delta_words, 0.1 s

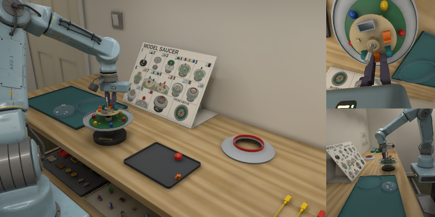R -199 431 1005, -2 99 -11, -98 0 19, 11. Base. Camera 552, 0 41 91, 100 0 0

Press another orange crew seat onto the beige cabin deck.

R left 1 down 1 near 1 tipaway 3 ccw 1 close 11
